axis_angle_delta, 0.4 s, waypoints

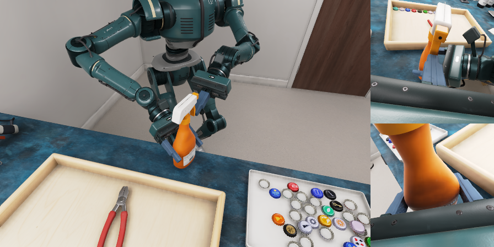R 608 -338 181, 87 22 -45, 25 -97 2, 80. L 565 -289 281, 40 -80 -45, -89 -45 1, 0. Camera 973 -559 643, -66 38 -64, 50 87 0

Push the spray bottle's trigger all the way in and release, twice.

right position: -0.2 0.2 -0.8; rotation: 0.28 0.96 0.00 1.5; gripper: 7.0
left position: -0.4 0.9 -0.1; rotation: -0.83 -0.20 -0.53 0.2
